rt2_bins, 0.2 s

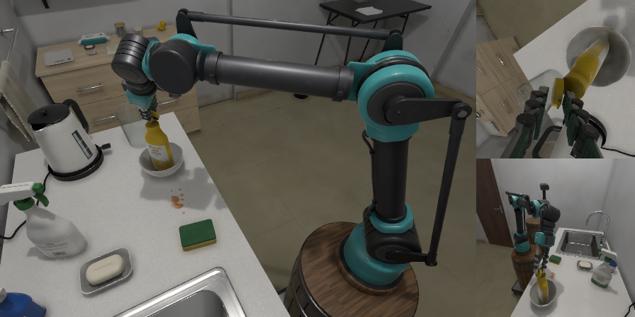R 759 441 244, 53 -5 -85, -63 64 -43, 22. Camera 46 501 697, 64 -31 -70, -45 -89 -1

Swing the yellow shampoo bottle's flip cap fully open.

0 130 125 129 139 140 128 226
